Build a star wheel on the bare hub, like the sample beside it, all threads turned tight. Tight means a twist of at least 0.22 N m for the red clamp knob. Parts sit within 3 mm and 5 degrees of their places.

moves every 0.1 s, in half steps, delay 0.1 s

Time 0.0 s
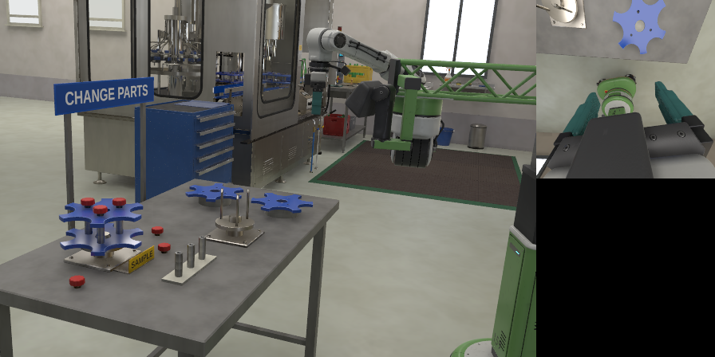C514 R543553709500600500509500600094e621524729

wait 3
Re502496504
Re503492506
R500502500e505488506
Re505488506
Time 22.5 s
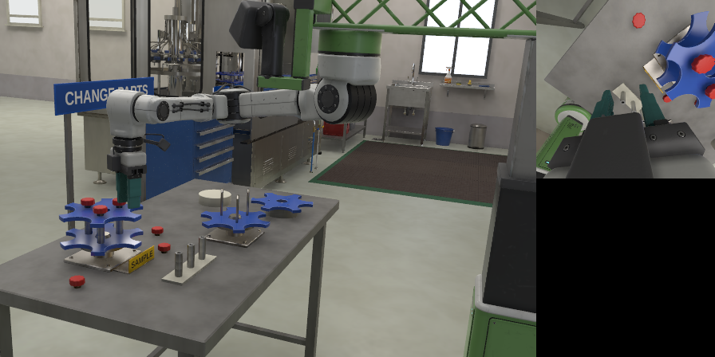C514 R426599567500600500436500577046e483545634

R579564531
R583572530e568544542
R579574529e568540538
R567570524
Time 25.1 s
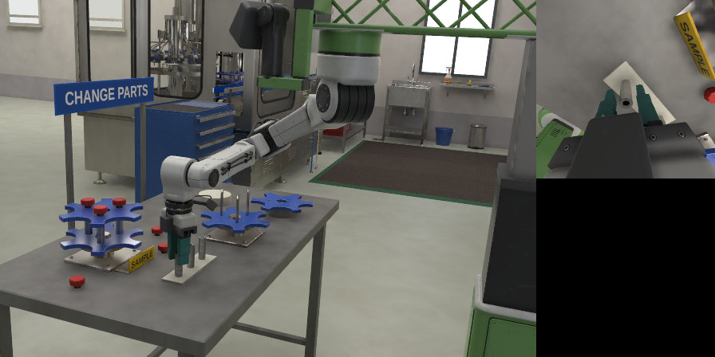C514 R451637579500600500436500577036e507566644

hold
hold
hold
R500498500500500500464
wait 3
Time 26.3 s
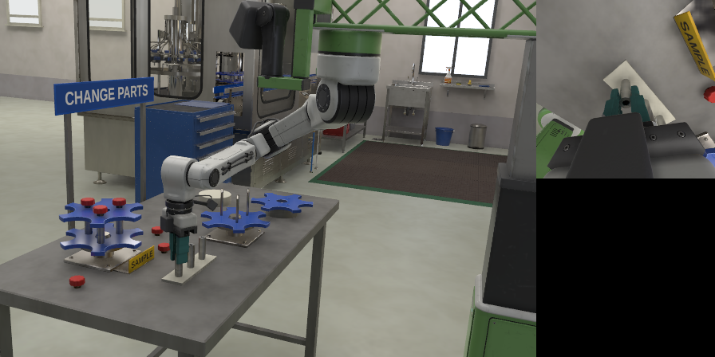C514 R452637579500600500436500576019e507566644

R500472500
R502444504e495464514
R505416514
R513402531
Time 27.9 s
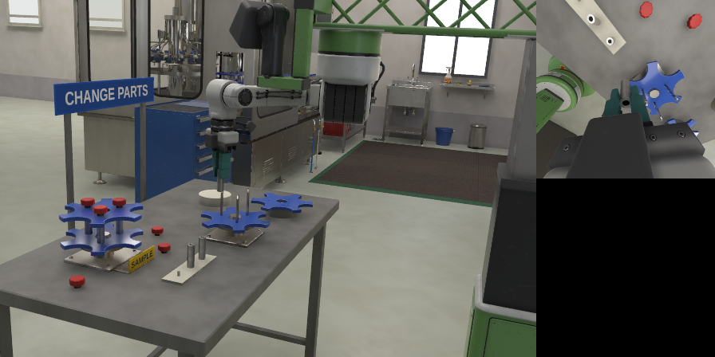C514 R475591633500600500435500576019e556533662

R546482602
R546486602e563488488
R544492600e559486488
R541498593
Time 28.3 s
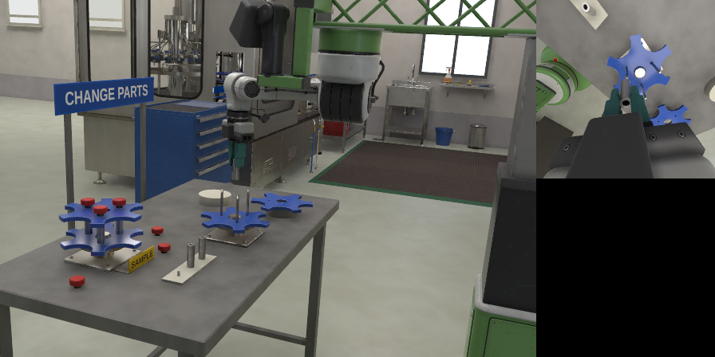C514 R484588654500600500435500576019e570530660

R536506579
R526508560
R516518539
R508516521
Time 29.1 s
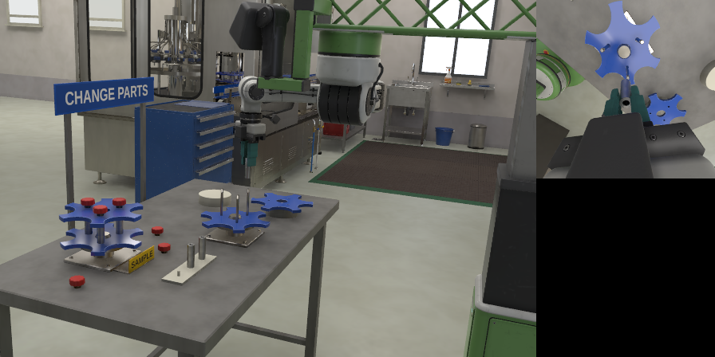C514 R490592669500600500436500576019e575533658

R500544498
R500550498e500522498
R500540500e500518498
R500534500e500516498
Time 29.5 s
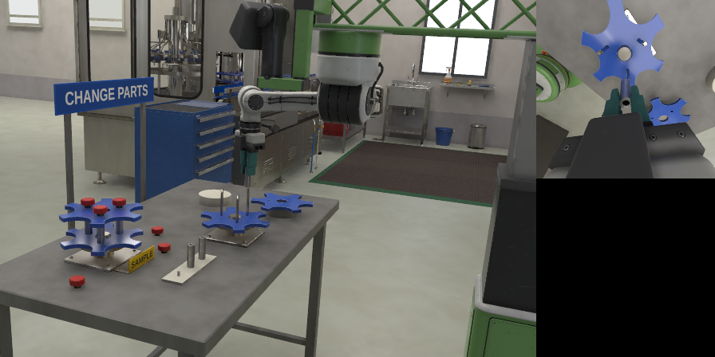C514 R490601669500600500436500577019e575537658

R500530500e500518498
R502526500
R502528500
hold
hold
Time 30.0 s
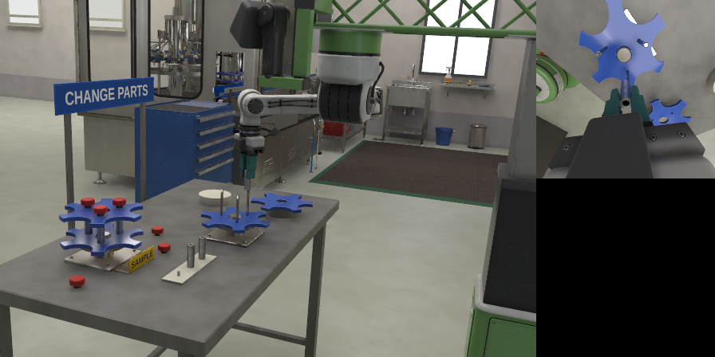C514 R490602668500600501435500576019e575538658

R502508500
R502490500
R502468500
R502448500
R500452498
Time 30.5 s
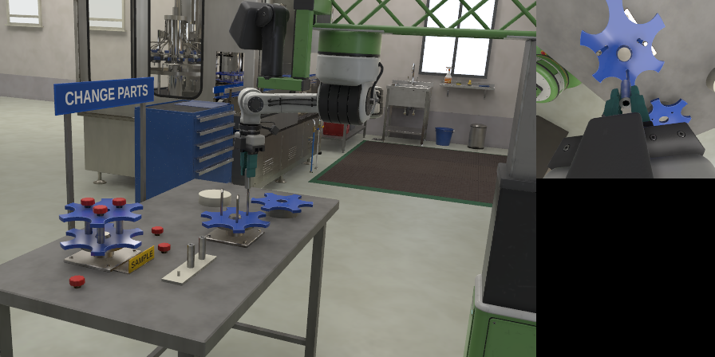C514 R490598669500600500436500576019e576535658

R500466500
R500482500
hold
hold
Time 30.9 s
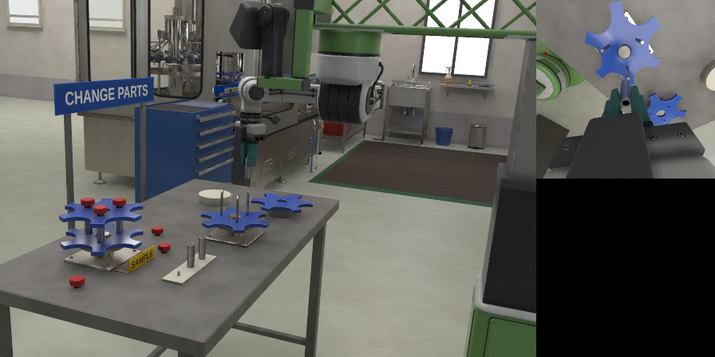C514 R490592669500600500436500576019e576533658

hold
R500522500
R500542500
R500548500e500524498
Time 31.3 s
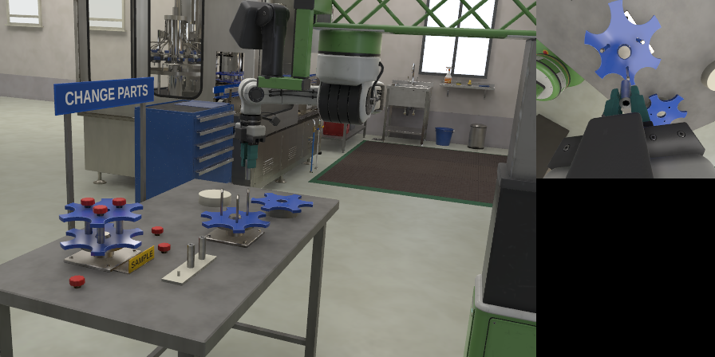C514 R490596669500600500436500577019e575536658

R502540500e500518498
R500534500e500518498
R500530498e500518498
R500526498
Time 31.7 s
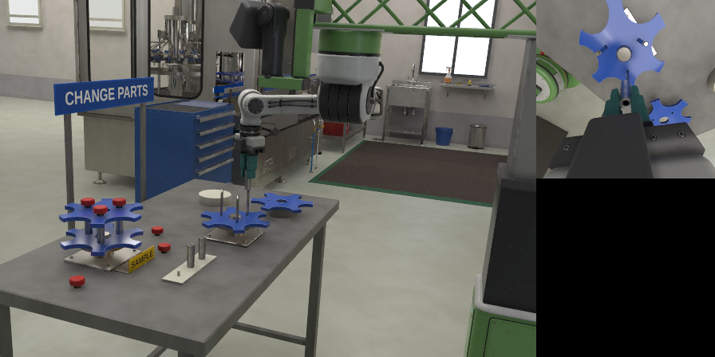C514 R490602669500600500436500576019e575538658

hold
hold
R502508498
R502488498
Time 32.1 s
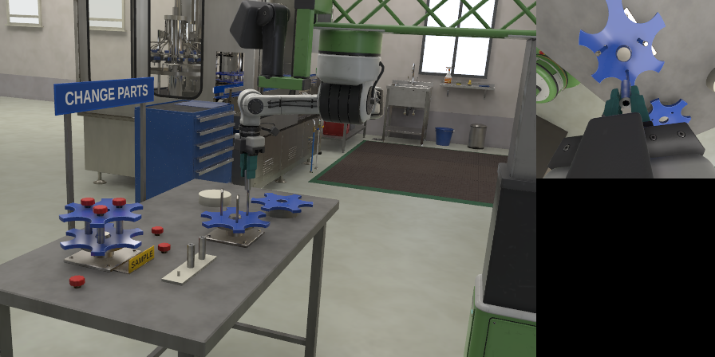C514 R490602669500600501436500576019e575538658

R502466498
R500448500
R500454500
R500466500
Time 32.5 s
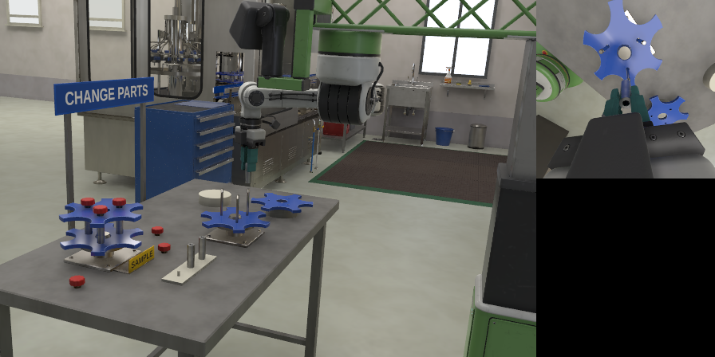C514 R490594669500600500436500576019e576534658

R500480498
hold
hold
hold
R500522502
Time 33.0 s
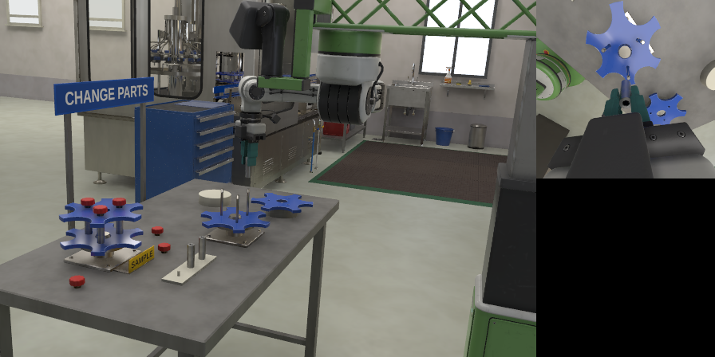C514 R490592668500600500436500576019e576533658

R500544502e502524498
R500550500e498524498
R500542500e498522498
R500536500e500520498
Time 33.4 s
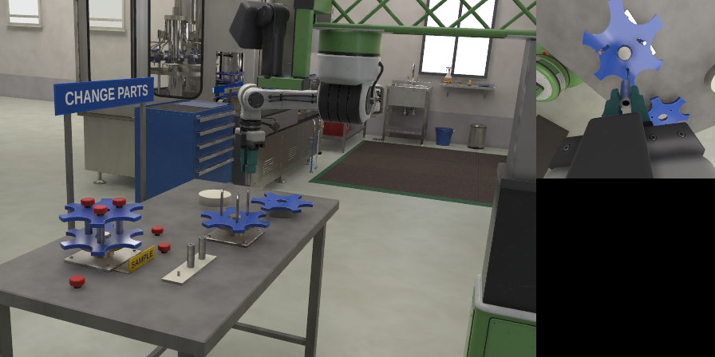C514 R490599669500600500436500577019e575536658

R500530500
R500504500
hold
hold
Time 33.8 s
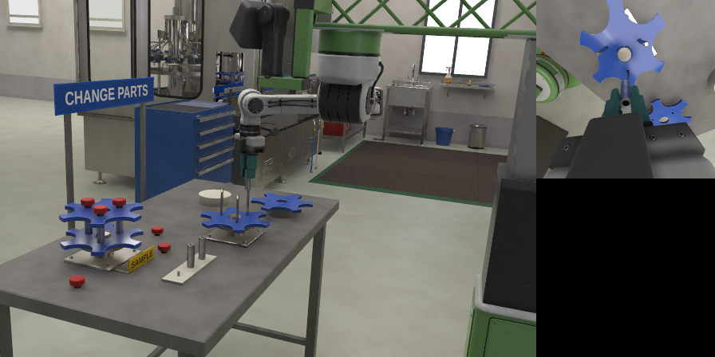C514 R490602669500600500436500576019e575538658

hold
hold
R500474500
R500452500
R500448502
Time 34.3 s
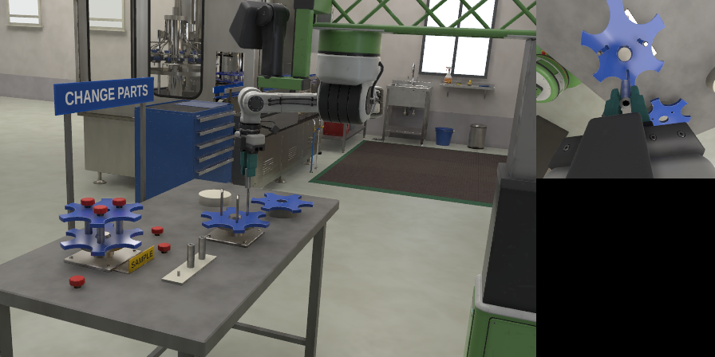C514 R490597668500600500436500576019e575536658

R500460500
R502476500
hold
hold
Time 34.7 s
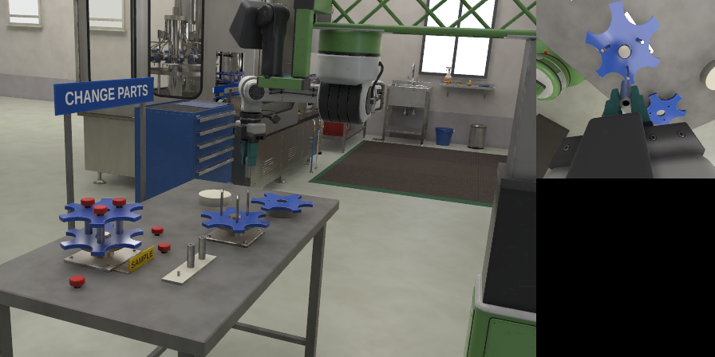C514 R490592669500600500436500576019e576533658

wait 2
R498522500
R498544500
R498550500
R500542500e500520498
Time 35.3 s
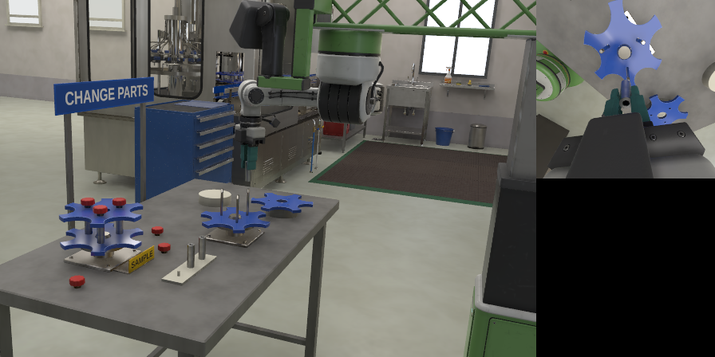C514 R490598669500600500436500577019e575537658

R502536498e500514498
R502530500
R500526500
hold
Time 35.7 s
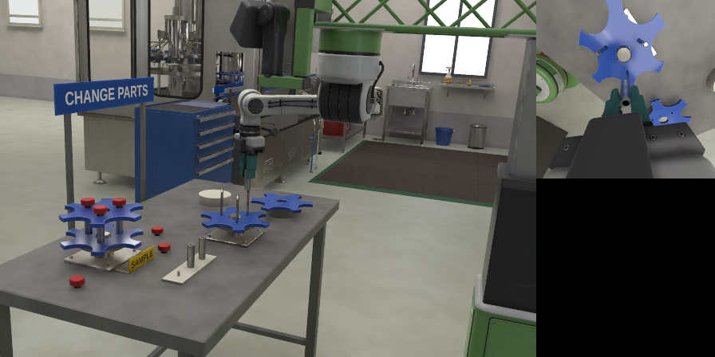C514 R490602669500600501436499576019e575538658

hold
R502508500
R502490500
R502468500
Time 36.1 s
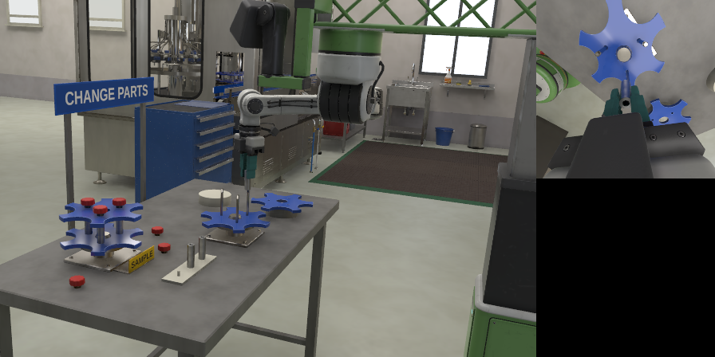C514 R490602669500600500436500576019e575538658

R500448498
R500452498
R500466500
R500482500
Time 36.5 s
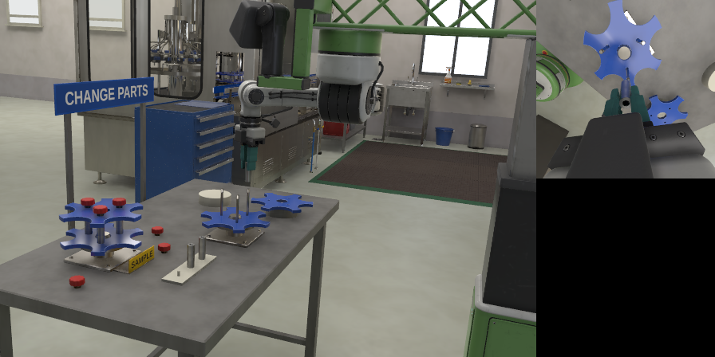C514 R490593668500600500436500576019e575534658

R500492500
hold
hold
hold
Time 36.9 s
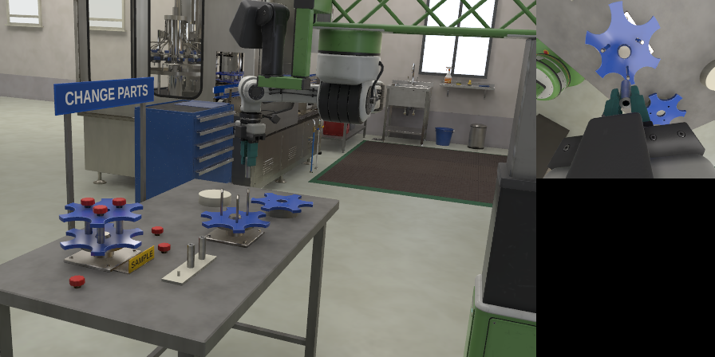C514 R490592669500600500436500576019e575533658

hold
hold
R500500500
hold
hold
R502500500
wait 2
R500522500
R500542500e498522498
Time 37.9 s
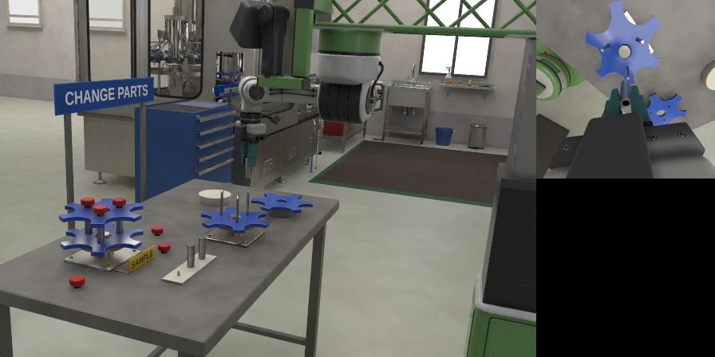C514 R490592669500600500436500576019e576534658

R498548500e500524498
R500540500e500520498
R500536498e500522498
R500528500e500518498
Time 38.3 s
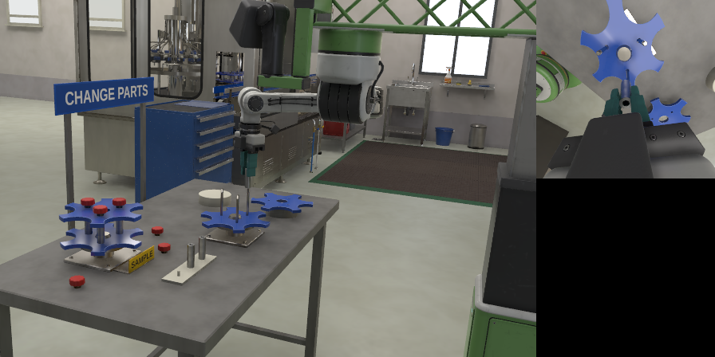C514 R490602669500600500436500576019e575538658

R500526500e500516498
Re502514498
hold
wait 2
R500508500
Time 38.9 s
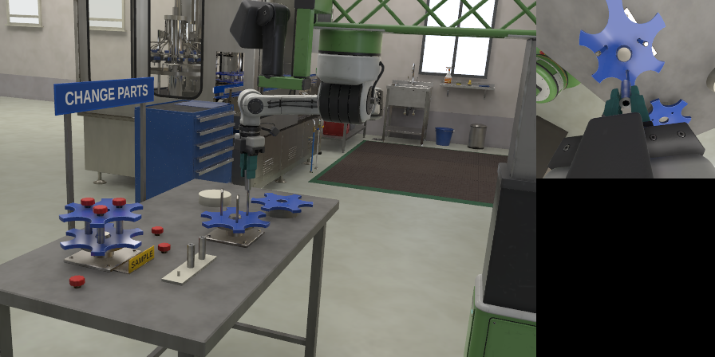C514 R490602669500600501436500576019e575539658

R500490500
R500468500
R502448500
R502452500
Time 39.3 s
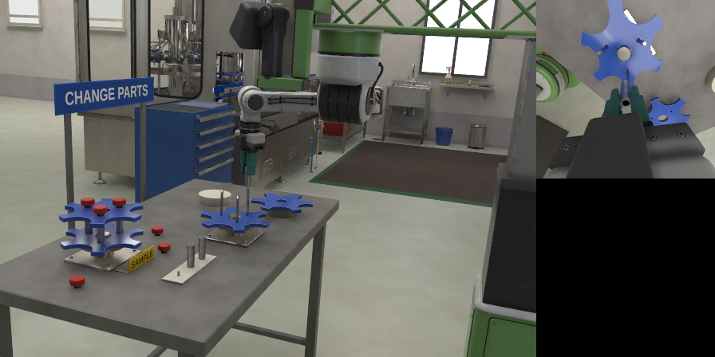C514 R490596669500600500436500576019e575536658

R500466500
R500482498
hold
R500498500
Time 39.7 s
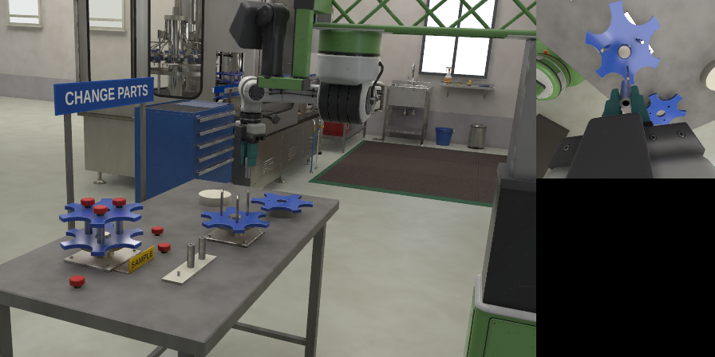C514 R490592668500600500436500576019e575533658

hold
hold
R500522500e498504500
R500544500
R500550500
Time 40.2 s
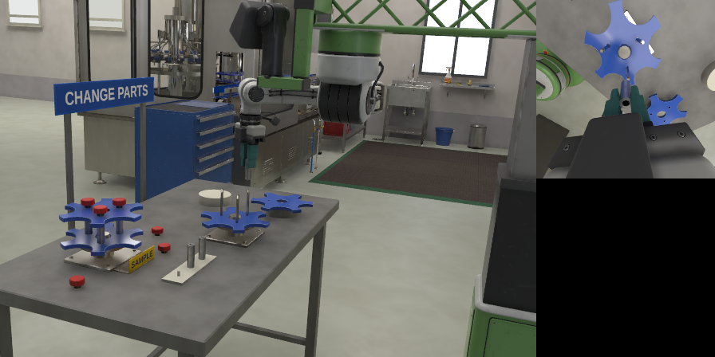C514 R490596669500600500436500576019e575535658

R502542500
R500534500
R500530500
R500526498
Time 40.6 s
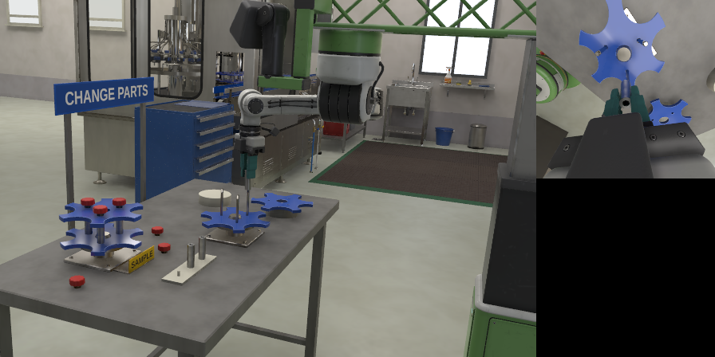C514 R490602669500600500436500576019e575539658

hold
hold
R500508500
R500490500
R500468498
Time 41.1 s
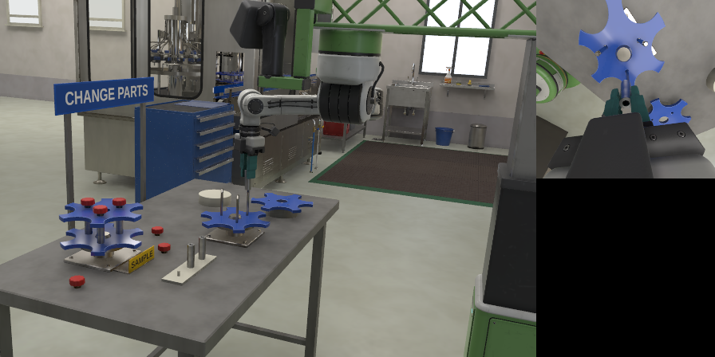C514 R490602669500600500436500576019e575539658

R502448498
R502452500
R500466500e498476502
R498482500e496480502
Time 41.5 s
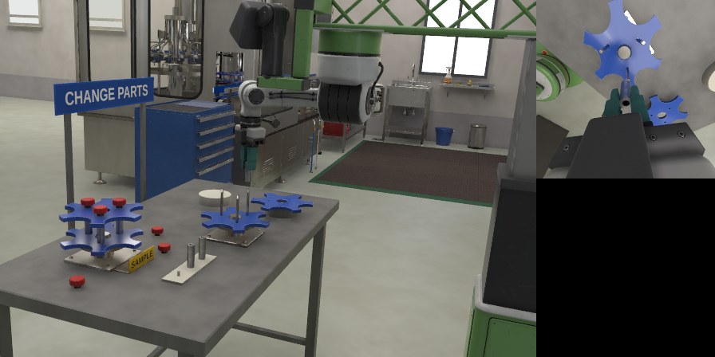C514 R490593669500600500436500576019e576534658

R500492500e500494500
hold
hold
R500502498
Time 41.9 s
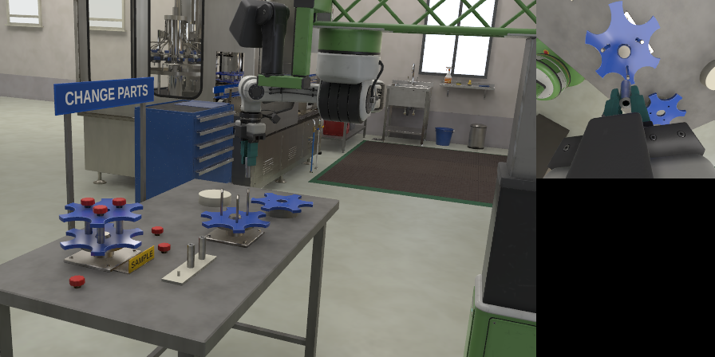C514 R490592669500600500436500576019e576533658

hold
hold
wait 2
R503498506498500502500
R505498510496500504500
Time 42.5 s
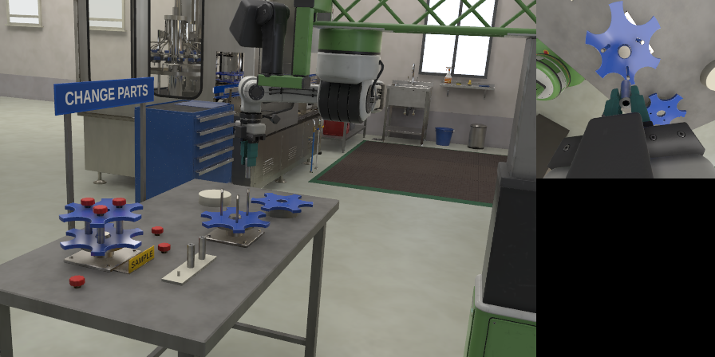C514 R490592668500600500435500576019e576533658

R505498512494500505500
R503498510496500504500
hold
hold
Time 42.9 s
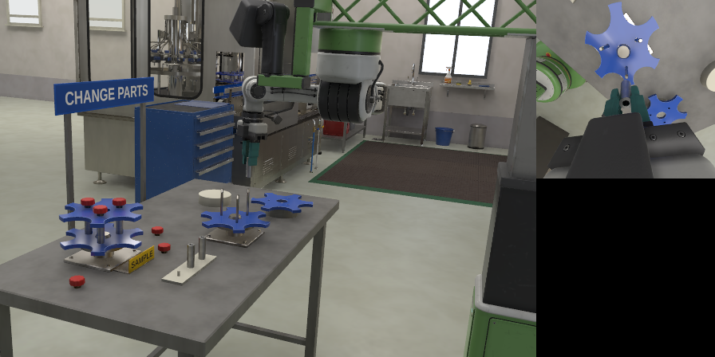C514 R491592671497600497436500576019e578534658

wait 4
R502498502
hold
hold
hold
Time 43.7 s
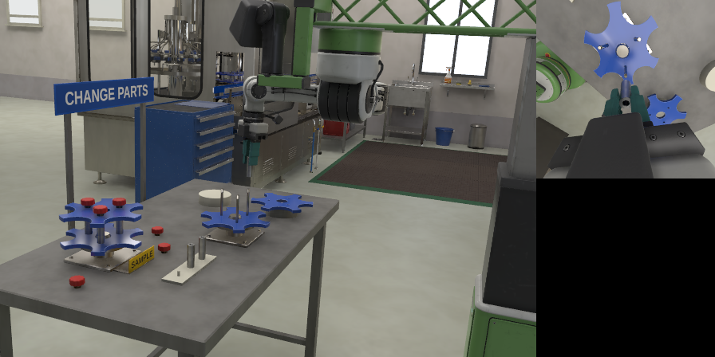C514 R491592671497600497436500576019e578534657

R500522498
R500544498
R500550498e500524498
R500540500
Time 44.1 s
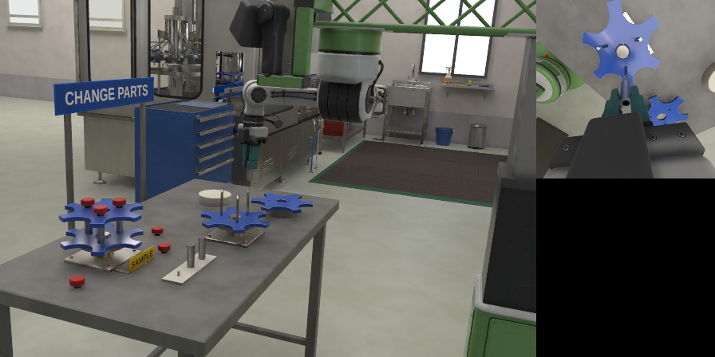C514 R491598671497600497436500576019e578538657

R500534500
R500530500
R500520500
hold
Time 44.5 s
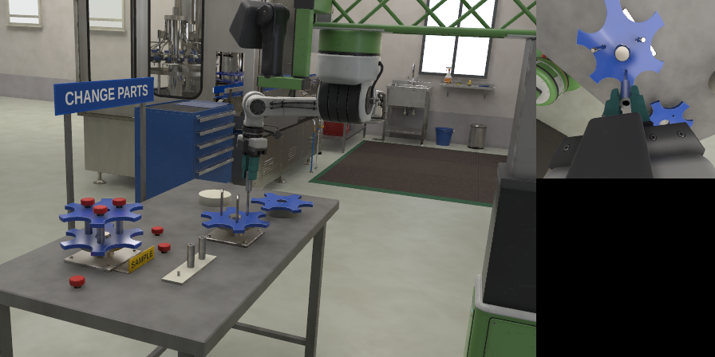C514 R491604671497600497436500576019e577541657

hold
hold
R500522500
R500546500
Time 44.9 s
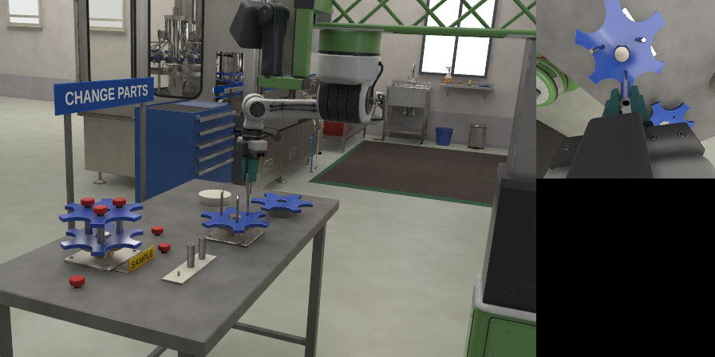C514 R491607671497600497436500576019e577543657

R500560500
R502560500
R502552500
R502540500e498518496
